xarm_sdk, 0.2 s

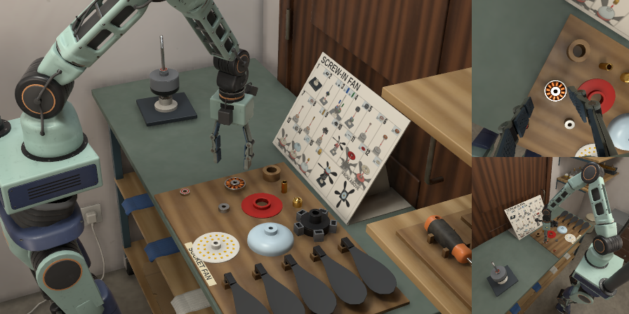R 466 -51 94, 0 0 -100, 61 -79 0, 72. Base. Camera -299 -1432 1122, 41 73 -54, 87 -49 -1
arm.set_servo_cartesian([465.5, -51.4, 93.8, -179.7, -0.1, 37.5])
arm.set_gripper_position(441)
base.move(0.0, 0.0, 0.0)

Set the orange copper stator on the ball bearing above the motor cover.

arm.set_servo_cartesian([465.3, -65.6, 74.4, -180.1, 0.2, 36.5])
base.move(-0.1, 0.2, 0.0)
